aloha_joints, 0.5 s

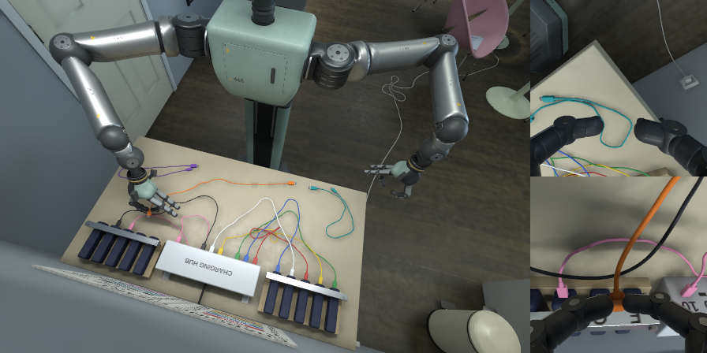R joints 99 58 -119 111 -45 -17 36, 574 -271 90, 41 14 -90, -20 98 6, 7, tips 0 -14 130, 23 95 136, 0 11 131, -23 103 128. L joints 81 121 -91 117 -70 9 -42, 257 568 138, 19 -14 -97, 63 78 1, 25, tips 0 22 129, 23 -103 129, 0 -20 131, -23 -100 131. Torso joints 769. Base. Camera 764 182 966, -46 -8 -89, -26 96 5
[1.410, 2.105, -1.580, 2.041, -1.213, 0.162, -0.727, 0.19, 0.000, 0.022, 0.129, 0.023, -0.103, 0.129, 0.000, -0.020, 0.131, -0.023, -0.100, 0.131, 1.720, 1.010, -2.084, 1.932, -0.787, -0.292, 0.627, 0.05, 0.000, -0.014, 0.130, 0.023, 0.095, 0.136, 0.000, 0.011, 0.131, -0.023, 0.103, 0.128, 0.769, 0.000, 0.000, 0.000]

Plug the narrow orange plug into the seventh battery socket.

[1.410, 2.107, -1.581, 2.041, -1.212, 0.163, -0.729, 0.20, 0.000, 0.022, 0.129, 0.023, -0.103, 0.129, 0.000, -0.020, 0.131, -0.023, -0.103, 0.128, 1.591, 0.902, -2.078, 1.762, -0.712, -0.372, 0.716, 0.00, 0.000, 0.005, 0.116, 0.023, 0.096, 0.135, 0.000, -0.017, 0.109, -0.023, 0.103, 0.128, 0.769, 0.000, 0.000, 0.000]
